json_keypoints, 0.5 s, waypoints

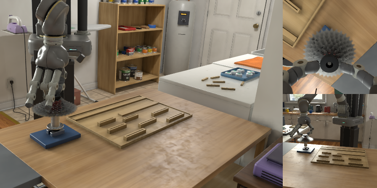R 623 1 161, 0 0 -100, 93 -38 0, 41, tips 0 -33 158, 30 124 157, 0 31 160, -30 125 157. Base. Camera 1655 -3 529, -91 27 -32, 26 96 7
{"arm": {"points": [622.9, 1.4, 281.3, 594.9, 12.3, 161.2, 651.2, -10.6, 161.4], "thumb": [0.0, -33.3, 157.9], "index": [30.3, 124.3, 156.9], "middle": [0.0, 30.8, 160.1], "ring": [-30.3, 124.5, 157.1]}, "base": [0.0, 0.0, 0.000]}

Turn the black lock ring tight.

{"arm": {"points": [623.9, 2.8, 281.3, 599.1, -15.5, 161.3, 648.1, 21.0, 161.2], "thumb": [0.0, -33.1, 158.0], "index": [30.3, 123.6, 157.2], "middle": [0.0, 30.9, 160.0], "ring": [-30.3, 124.9, 157.3]}, "base": [0.6, 0.0, 0.000]}
